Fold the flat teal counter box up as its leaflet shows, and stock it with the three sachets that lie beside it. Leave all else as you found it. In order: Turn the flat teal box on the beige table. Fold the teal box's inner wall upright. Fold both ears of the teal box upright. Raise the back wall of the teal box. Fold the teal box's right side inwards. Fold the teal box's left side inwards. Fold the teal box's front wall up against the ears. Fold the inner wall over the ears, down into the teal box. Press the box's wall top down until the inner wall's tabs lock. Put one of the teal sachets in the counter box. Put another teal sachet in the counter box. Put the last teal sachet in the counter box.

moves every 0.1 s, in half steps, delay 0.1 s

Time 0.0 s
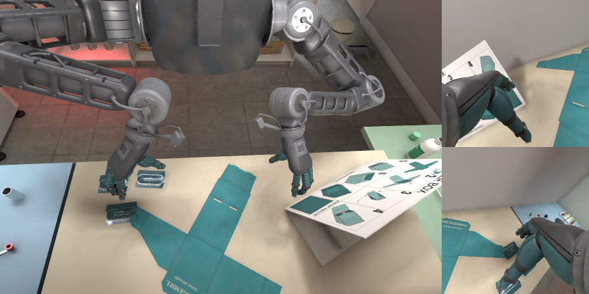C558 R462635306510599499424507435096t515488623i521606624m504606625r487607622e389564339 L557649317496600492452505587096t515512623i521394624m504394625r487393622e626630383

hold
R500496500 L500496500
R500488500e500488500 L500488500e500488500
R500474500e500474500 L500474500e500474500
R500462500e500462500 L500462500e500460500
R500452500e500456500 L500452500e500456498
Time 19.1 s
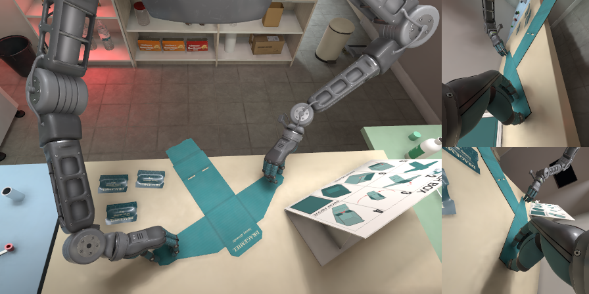C558 R476681272533588466581492559033t515520625i521567626m504568625r488569622e412604346 L561680332521588458581509558033t516480626i521432625m504432625r488431622e634581400

R509496507486500520500t503510498 L489496495514502480500t501489498
R509498509484500520500t502512498 L489494495515502478500t501488498
R511498511485498522500t502512498i500501500 L489496495517502478500t501487498
R511498511485496524500t501513497 L487496496517504476500t501486497i500501500
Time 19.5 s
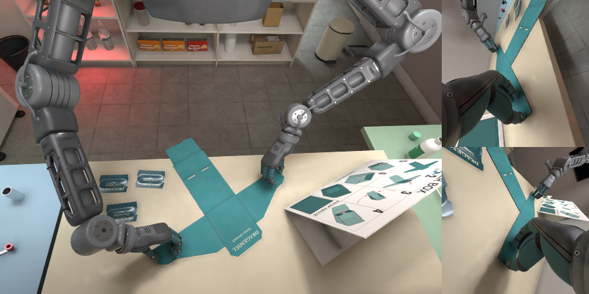C558 R476680272522588458581508559032t516520625i521567625m504568625r488569622e407603348 L560679331532588466582492557033t516480625i521432625m504432625r488431622e632581393

R511498511483496526500t501514497 L487496496519504475500t501485497
R513498510483496526500 L485498496519504475500t500484497
R509498507483496524500t498497501i501502500 L489498495519504475500t499502500
R507500507485496524500t498493502i501503500 L492498497519504475500t499507501
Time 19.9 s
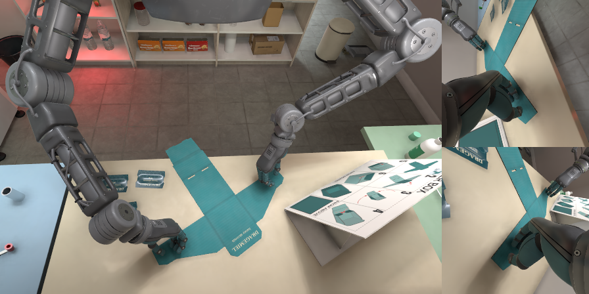C558 R478679273507585447575530559020t517533623i521566625m504568625r488569622e405601347 L558679331547585476580471553018t516466623i521434625m504432625r488431622e628583383

R507500507485498524500 L492498497517502478500t499508502i501498501
R507500507487498522500 L492500497516502480500
R505500505492498513500i500503501 L494500499510502487500
Li500497501
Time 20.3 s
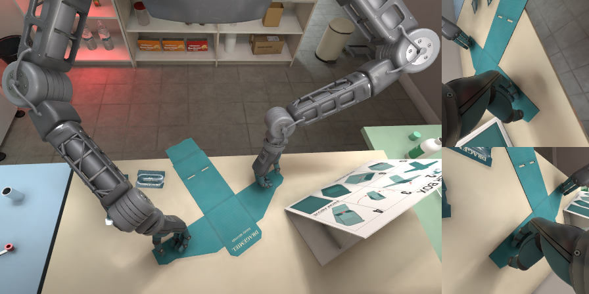C558 R479679274496580440569546556026t515526624i521567625m504568625r488569622e405600347 L557678330558580484576455547026t515474625i521434625m504432625r488431622e623585376

hold
R500502502500500500500i500504501 Li500496500
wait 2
R496498497507508489500 L506498501493492509500i500496501
R491494493511516478500 L510492503484486518500
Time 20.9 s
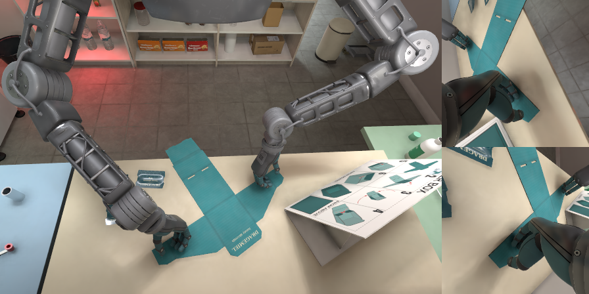C558 R479679274496580440569545556026t515526624i521567625m504568625r488569622e405601347 L557678330558580484576455547027t515474625i521433625m504432625r488431622e624585377

R489490491515520474500 L513490504479482523500
R491488491515520472500i501500500 L511490505479482525500i500501500
R489490489515520472500i500498500 L511492505479482525500i500502499
R485492490515518474500 L513492504479484523500
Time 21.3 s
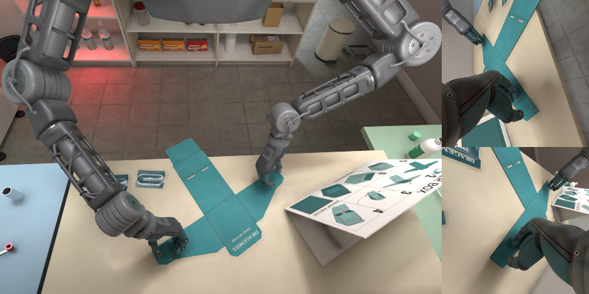C558 R477677273505586450585522548028t515526624i521570626m504568625r488569622e402601349 L559676331545587478574478564028t515474625i521431626m504432625r488431622e629583387

R483496492515508474500 L513496508479492523500i500501500
R480496488515496472500 L517498510479504525500
R480500488515488472500i500499499 L520500514479512525500
R480502488517486472500 L520500516479516525500
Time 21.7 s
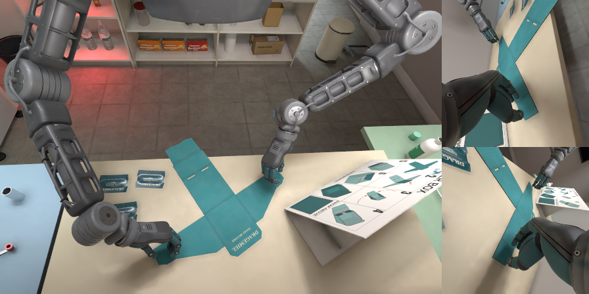C558 R473676271522589460587500549027t515526624i521568626m504568625r488569622e404603350 L562675332529589465576500565027t515474625i521432626m504432625r488431622e634579397

R478504489517484472500 L518502516479516525500
R478502489515484474500 L518504516481516523500
R489500493508490483500 L511504511488510514500
hold
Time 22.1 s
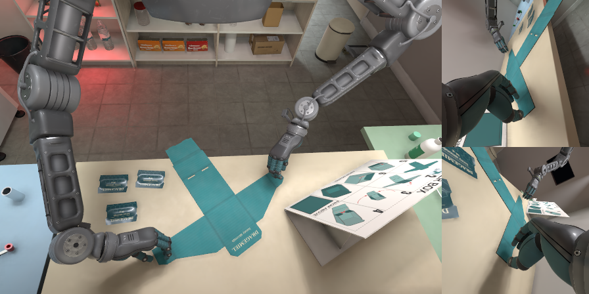C558 R471676269541587472580480557027t515526624i521568625m504568625r488569622e413602344 L565676335513587453581519556027t515474625i521432626m504432625r488431622e636576406

R498502500 L498498498498502502500
R498502500
L502500500500500500500
hold
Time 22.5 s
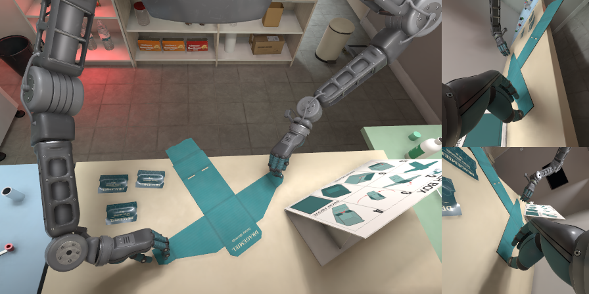C558 R470676269541587472580480557027t515526624i521568625m504568625r488569622e413602344 L565676335511587452581520555027t515474625i521432626m504432625r488431622e636576406

hold
R500512500 L498510500500498498500
R502522500498500502500 L498522500502498498500
R502524500 L498526500
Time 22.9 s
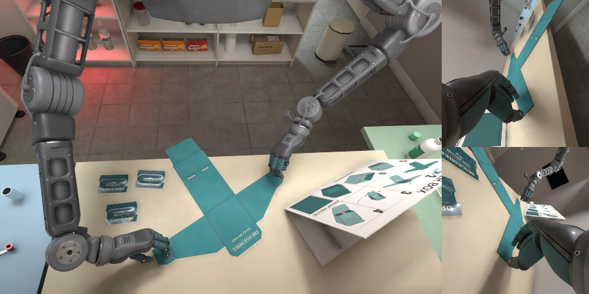C558 R470678269541587472580480557027t515526624i521568625m504568625r488569622e414602344 L565677335513587452581519556027t515474625i521432626m504432625r488431622e636578405

R500518500 L502520500
R500510500
R500504500 L500504500
Rt500499500 Lt501501500
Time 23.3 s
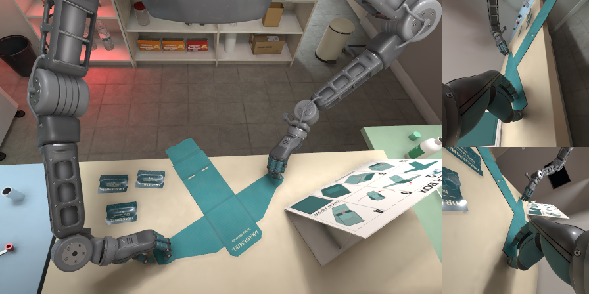C558 R470681269540587471580482557026t515527624i521568625m504568625r488569622e416602343 L565680335513587453581519556027t514473625i521432626m504432625r488431622e635579405

hold
hold
R507504505t501498500 L493504495t502501500
R513504510 L487504490
R516504512502498498500 L484504486498502502500
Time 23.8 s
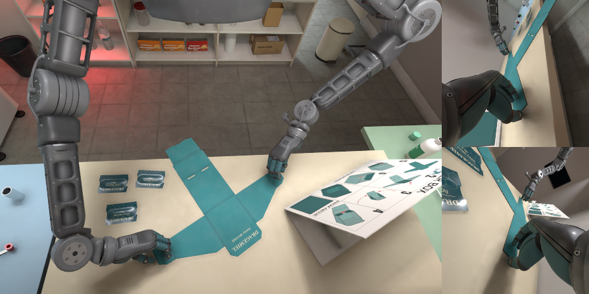C558 R472681270540587471580482557028t514525624i521568625m504568625r488569622e416603344 L563680334513587453581518556029t513475624i521432626m504432625r488431622e635580404

R516504512t502500501 L485504490t504499500
R516504512 L487504492
R512504513502500500500 L487504494t505498500
Rt503503500 L489504495t506497500
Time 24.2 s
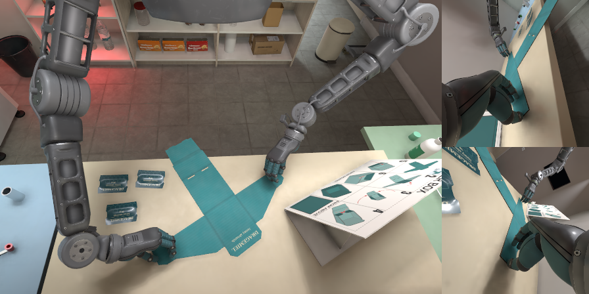C558 R474681271541587471580481557032t512521625i521568625m504568625r488569622e415604345 L561680333513587452581519556032t512478624i521432626m504432625r488431622e634582403

Rt505505499 Lt507495500
Rt505507499 Lt507493500
Rt506508499 Lt508491500
Rt506509499 Lt508490499
R505504507498498502500t506510499 L496504499502502498500t509489499
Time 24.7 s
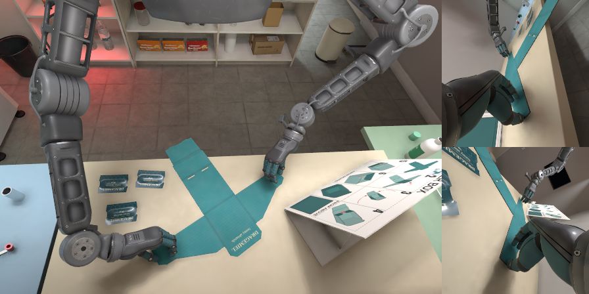C558 R474681271541587471580481557032t513521625i521568625m504568625r488569622e415604345 L561680332513587452581519556033t512480625i521432626m504432625r488431622e634582403

R507502509495496507500t507511499e486498504 L494502497505502493500t509488498
R507500511493496511500 L489500495507502491500t509488498
R507498511492498515500t506513498 L488500498509502489500t508487498
R509498511490498517500t504514497 L486498498512504484500t507486498
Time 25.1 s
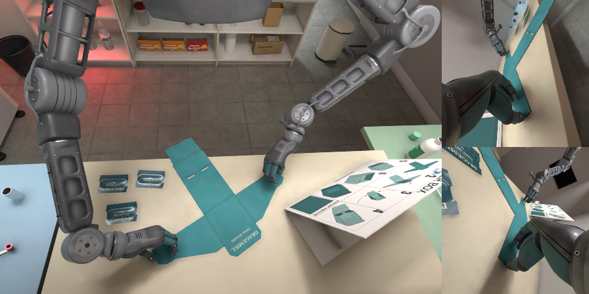C558 R475680272534588467580491559033t518520626i521568625m504568625r488569622e411604346 L561680332519588456582510556032t516479625i521432626m504432625r488431622e634581399

R511498509486498520500t502516497 L485496496516502480500t506485497
R513496508485498522500 L485496494517502478500t504484497
R514496512483498524500t500517496 L485498494519502475500t502482496
R516498514483498526500t500517496 L483500494519502473500
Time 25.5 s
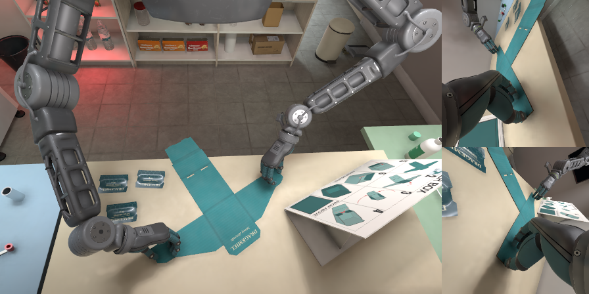C558 R475680272520588457580511560032t518521625i521568625m504568625r488569622e406602348 L560679331533588466583490555032t519480626i521433625m504432625r488431622e632581391

R516498514481496529500t499518495 L483500494521502471500t501480495e474508435
R518500514481496527500t499519495i500500501 L485502494521502473500t500479494
R511500511483498526500t498504499 L489502495521502473500t498492498
R507500507485498524500t498491502i500503501 L492502497519502475500t496509502i501496501
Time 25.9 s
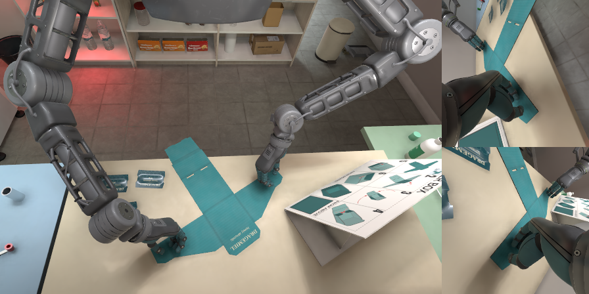C558 R477679274505584446574533558014t517538621i521565625m504568625r488569622e404601347 L558679330549584478580467551013t519461621i520436625m504432625r488431622e627583379

R507502507487498522500t498489503 L492502499517502478500t496512503i501495501
R505502505490498513500t499492502i500504501 L494502501512502486500t497509502i501494501
Ri501505501 Li501493501
Ri501506501 Li501492502
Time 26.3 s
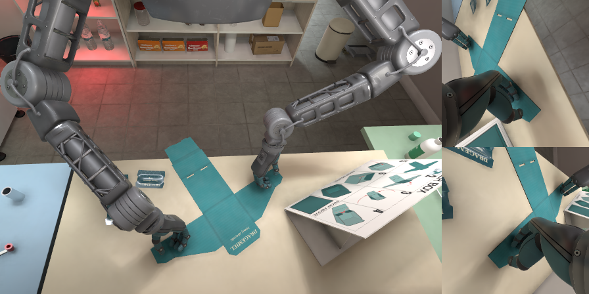C558 R478679275497580440569545556025t515527624i521565625m504568625r488569622e404600347 L557678330557580484576455547024t515473624i521436624m504432625r488431622e623584373

hold
R498502502502502498500i501507501 L501502504498498502500i501492502
R494498499509508489500 L507498507491492509500i501491501
R487492494513514478500i500507502 L511494511484486520500i501491501
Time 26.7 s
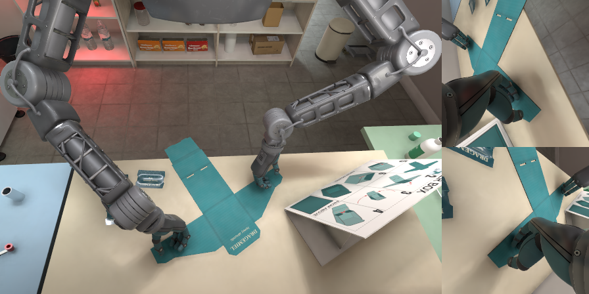C558 R478679274498581441572542555027t515526624i521567625m504568625r488569622e404600347 L557678330556581483576458549026t515474624i521433625m504432625r488431622e624584375

R481490490517518472500 L516490512479482525500i501492501
R481488490516520470500i500502500 L517488510477482527500
R480488488516520470500i500496499 L515488510477482527500i499503500
R480490488516518470500 L517490510477484527500i499506499
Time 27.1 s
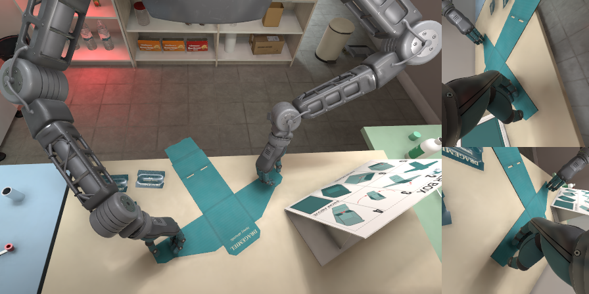C558 R475677273506586450584523550029t515526624i521572626m504568625r488569622e401601350 L559676332544587477575478562030t515474624i522426626m504432625r488431622e630581387

R474496487518506469500i500497499 L522494515477496527500
R470498484518492469500i500498500 L527498519477508527500
R469502480516484470500 L529500521475516527500i500501500
R469504480514484470500 L529502523477518525500
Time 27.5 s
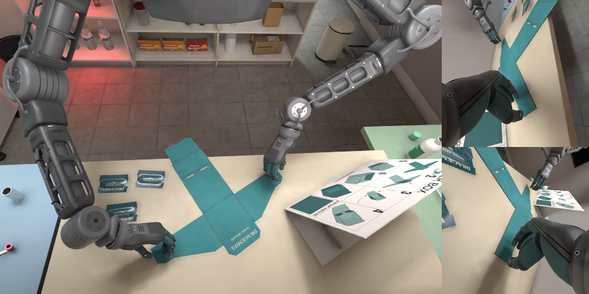C558 R469676270527589463586495551027t515526624i521568626m504568625r488569622e404602349 L564675335524589461577506563027t515474624i521432625m504432625r488431622e636577400

R472504483515484472500 L527504523481516523500
R474504485513486476500 L525504519482514520500
R482502488510490483500 L518504514486512516500
R489502495
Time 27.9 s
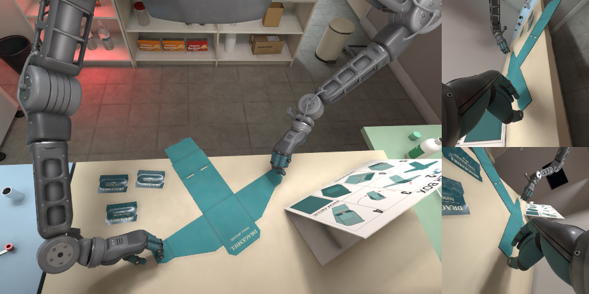C558 R465676267545585474578476558027t515526624i521568626m504568625r488569622e417599339 L568676338509586450581523554027t515474624i521432625m504432625r488431622e638573408

hold
R496502501500500502500
hold
hold
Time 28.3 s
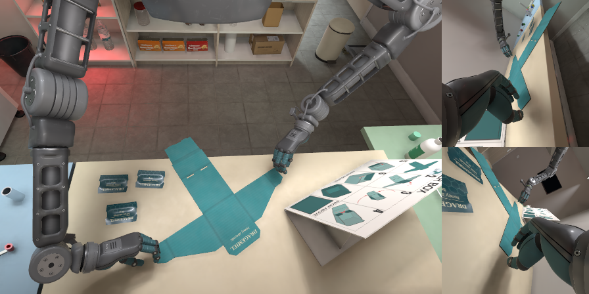C558 R465676267547585476577474558027t515526624i521568626m504568625r488569622e418598338 L568676339506585448582525552027t515474624i521432625m504432625r488431622e638573408

Ri499510500m500510500r500511500 L500500500
Ri499512501m500511501r500513501
Ri500512500m500512501r500513501
Ri500512499m500512500r500512499
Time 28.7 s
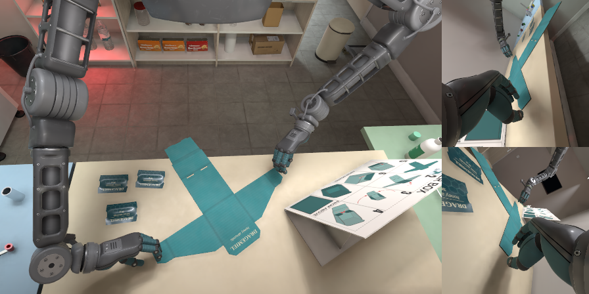C558 R465676267547585476577474558037t515526624i521578626m504578626r488580622e418598338 L568676339506585448582526552027t515474624i521432625m504432625r488431622e638573408

Ri500510499m500510499
Rr500505499
hold
Rm500501500
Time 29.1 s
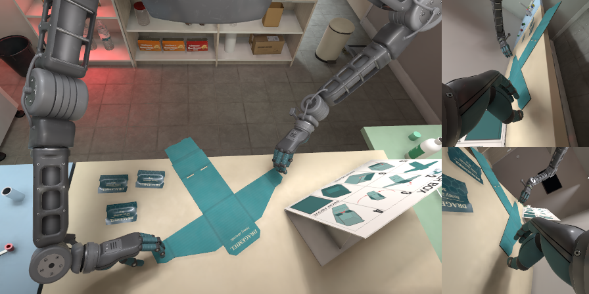C558 R465676267547585476577474558049t515526624i521589625m504590625r488590621e418598339 L568676339506585448582526552027t515474624i521432625m504432625r488431622e638573408

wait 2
Li500488500m500489500r500489500
Li500486501m500489501r500487501
Li500486501m500488501r500487501
Li500488500m500488500r500488499
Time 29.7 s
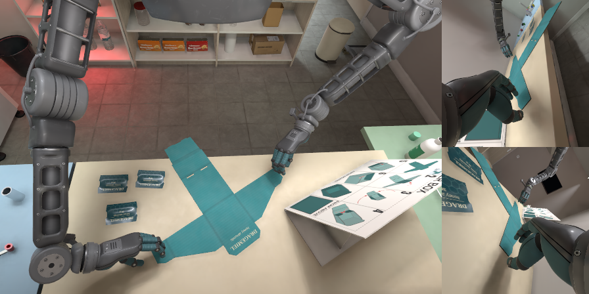C558 R465676267547585476577474558049t515526624i521589625m504590625r488590621e418598339 L568676339506585448582526552040t515474624i521418626m504420626r488419623e638573408

Lm500490499
Lr500495499
Lm500498500
hold
hold
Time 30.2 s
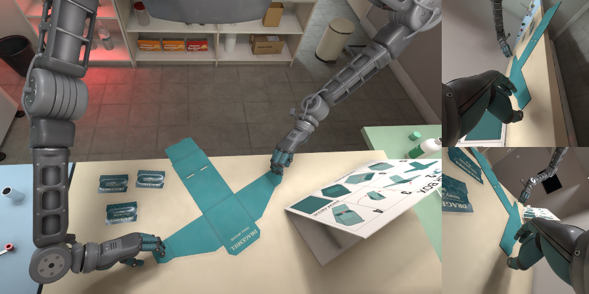C558 R465676267547585476577474558050t515525624i521589625m504590625r488590621e418598339 L568676339506585448582526552049t515474624i521411626m504411625r487410621e638573408

Rt499497500
Rt501512500
Rt503523496
Rt503524495
Rt502516495
hold
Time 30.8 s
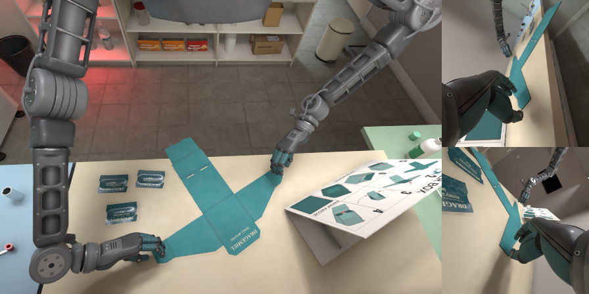C558 R465676267547585476577474558024t518550620i521589625m504590625r488590621e418598339 L568676339506585448582525552049t515474624i521411626m504411625r487410621e638573408

hold
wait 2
Lt501495500
Lt503479497
Lt503477496
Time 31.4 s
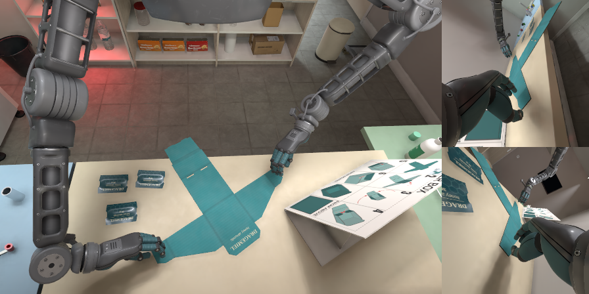C558 R465676267547585476577474558023t518552619i521589625m504590625r488590621e418598339 L568676339506585448582526552041t516467624i521411626m504411625r487410621e638573408

Lt503481496
Lt502490497
hold
hold
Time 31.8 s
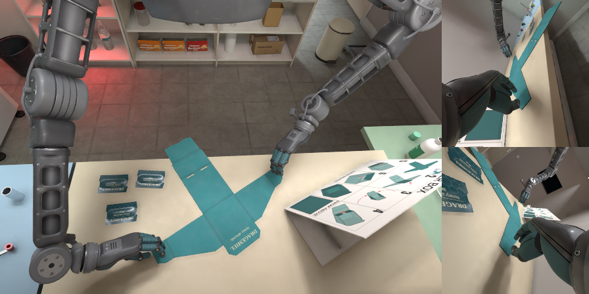C558 R465676267547585476577474558023t518552619i521589625m504590625r488590621e418598339 L568676339506585448582526552022t519447619i521411626m504411625r487410621e638573408

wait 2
Ri500505500
hold
Ri500505500
Ri500504500
Ri500504500
hold
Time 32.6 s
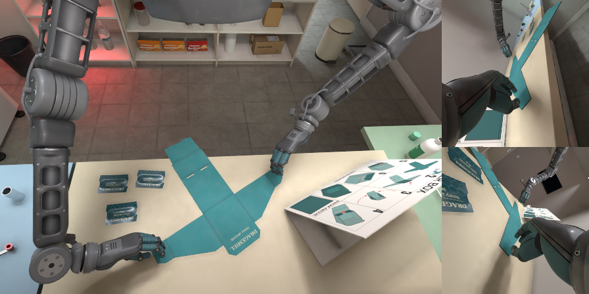C558 R465676267547585476577474558027t518552619i521598625m504590625r488590621e418598339 L568676339506585448582526552022t519447619i521411626m504411625r487410621e638573408

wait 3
Li500494500
hold
Li500494500
Li500496500
hold
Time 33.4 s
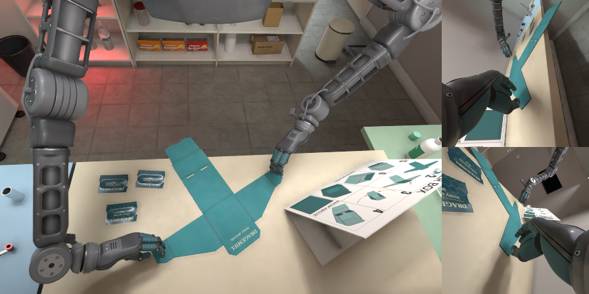C558 R465676267547585476577474558027t518552619i521598625m504590625r488590621e418598339 L568676339506585448582526552026t519447619i521402626m504411625r487410621e638573408

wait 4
Le499504508
L500498500
Re486508504 Le503502506
Re477518507 Le504504503
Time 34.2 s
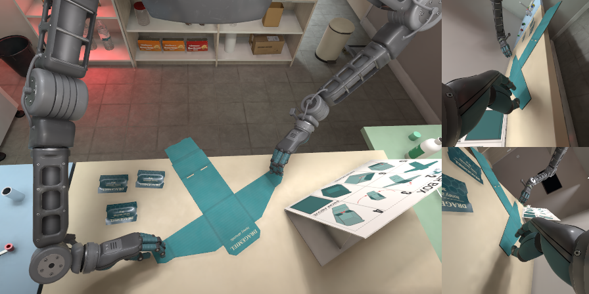C558 R465676267546585476577474558027t518552619i521598625m504590625r488590621e418599339 L568676339506585448582525552026t519447619i521402626m504411625r487410621e638574409

Re471526512 Le507506505
R500498500e471528512 Le507506507
Re471530512 Le507508507
Re471532510 Le507508507
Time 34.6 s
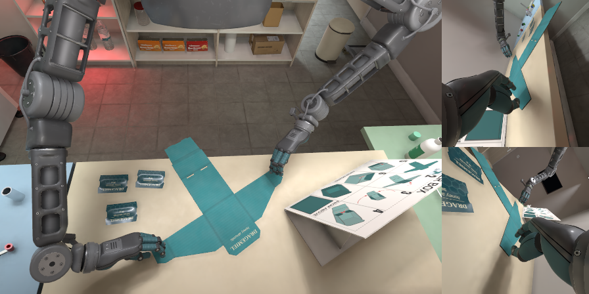C558 R465677267546585476577474558027t518552619i521598625m504590625r488590621e412605341 L568676339506585448582526552026t519447619i521402626m504411625r487410621e639575410

Re469536510 Le507510509
R500498500e471538510 Le507510511
Re473538509 L500498500e507510511
Re475534507 Le505510511
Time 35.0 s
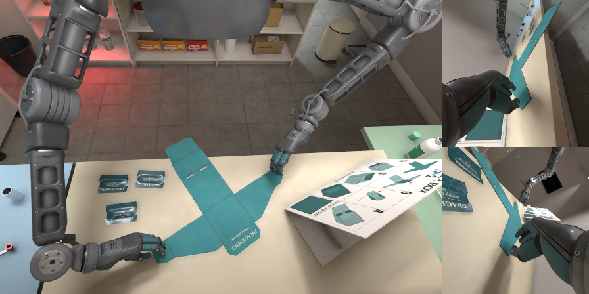C558 R465676267546585476577475558027t518552619i521598625m504590625r488590621e406612343 L568676339506585448582526552026t519447619i521402626m504411625r487410621e640578412

Re476534505 Le505512511
Re478534505 Le503512512
Re480534505 L500500498e503512512
Re482534502 Le503512512
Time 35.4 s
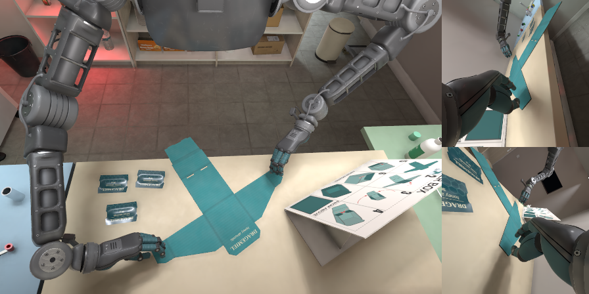C558 R464676267546585476577475558027t518552619i521598625m504590625r488590621e401619344 L568676339506585448582525552026t519447619i521402626m504411625r487410621e641580415

R502500500e482534502 Le502512512
Re484532502 L500500500e502510514
R500500500500500498500e486528502 Le500510512
Re490522501 Le499508510
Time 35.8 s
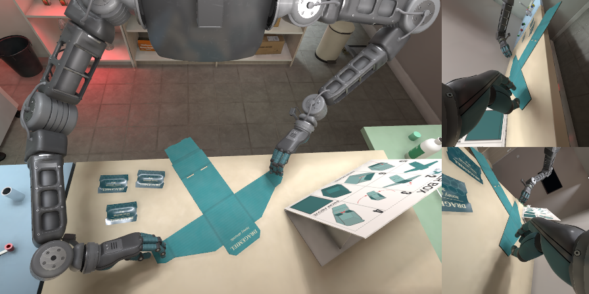C558 R465676267546585476577475558027t518552619i521598625m504590625r488590621e398626344 L568676339506585448582526552026t519447619i521402626m504411625r487410621e642582417

Re492518499 L500502500e499508508
Re494516499 Le499506506
R500502500
Re498508500 L500502500e500504502
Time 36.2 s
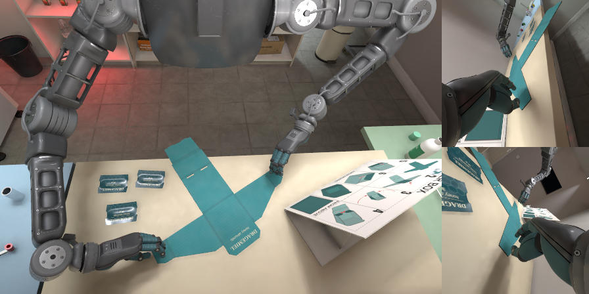C558 R465676267547585476577474558027t518552619i521598625m504590625r488590621e396629344 L568676339506585448582526552026t519447619i521402626m504411625r487410621e642583419

hold
hold
hold
hold
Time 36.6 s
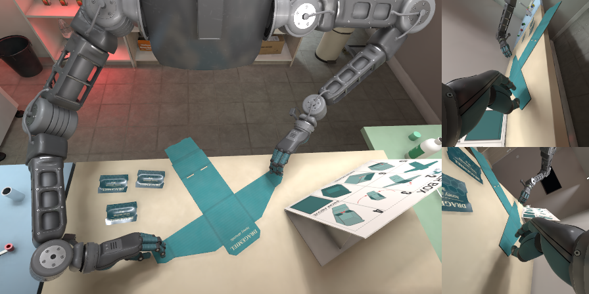C558 R464676267547585476577474558027t518552619i521598625m504590625r488590621e396629344 L568676339506585448582526552026t519447619i521402626m504411625r487410621e642583419

R497514492502498498500 L510512499497502504500
R494526485503496496500 L516522502495504507500
R496528486503496496500 L514526502
R499522496 L506524501
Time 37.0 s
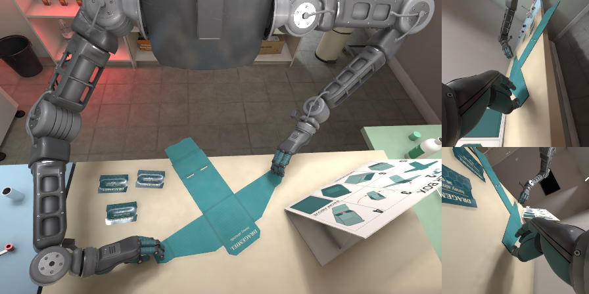C558 R464681265550584478575471559027t518552619i521598625m504590625r488590621e401630342 L571680339503584446582529550026t519447619i521402626m504411625r487410621e642584419

R500518500 L500518500
R500514500 L498514500
hold
R500502500
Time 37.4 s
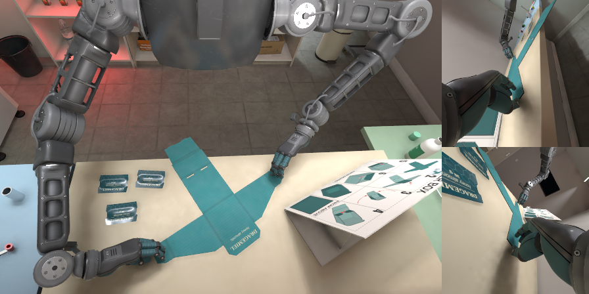C558 R464683265550584478575471559027t518552619i521598625m504590625r488590621e402630341 L571682339503584446582529550026t519447619i521402626m504411625r487410621e642587418

Rt500501500
hold
hold
R502502502497502504500 L500502498503496496500
R502504504495504509500 L496504499507496493500
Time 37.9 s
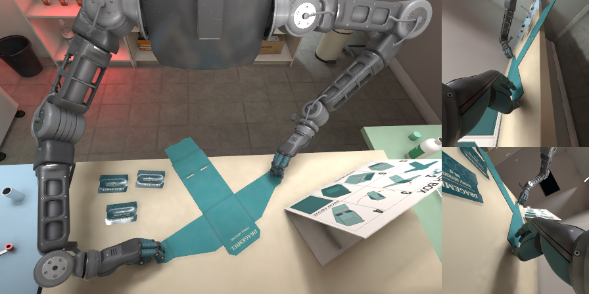C558 R464683265549584478575471559026t518553619i521598625m504590625r488590621e401630342 L571682339503584446582529550026t519447619i521402626m504411625r487410621e642587418

R501504504497504506500t500499500 L494504501505496493500
R500504502t501500499
R500504502t502501498 Lt501499498
Rt502501498 Lt501501499
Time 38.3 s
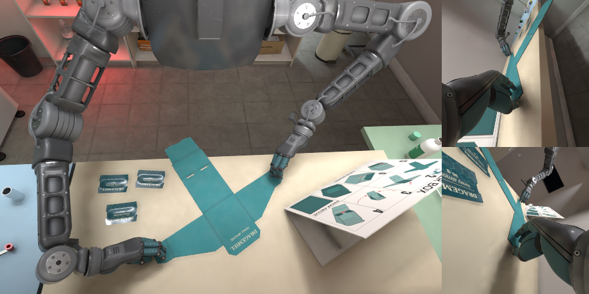C558 R464683265546585475577475558025t518554618i521598625m504590625r488590621e400631343 L570683339508586449581524553025t518446618i521402626m504411625r487410621e642588417

R500502502t502502497 L500502500t501502499
R507500505t502502498 L493500495500502502500t501500498
R515500510t501501500 L487500490t501499498
R518500512500498498500t499498503 L484498488t501498500
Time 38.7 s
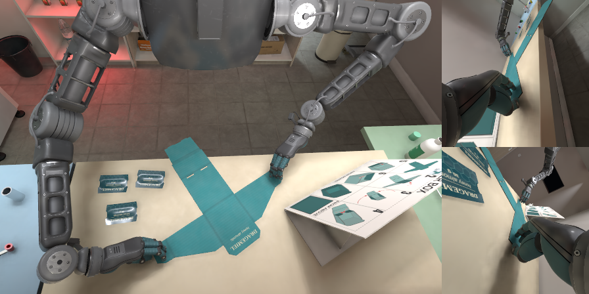C558 R465684266546585475577475558023t520556615i521598625m504590625r488590621e400631344 L569683338507586449582525552025t519446616i521402626m504411625r487410621e642589416

R515500510t499496504 L484498488498500500500t500501503
R518502512502498498500t499498503 L482498488t500496502
R520504512t500503501 L484502488t501491499
R517508510t502509497 L489504489t504484495
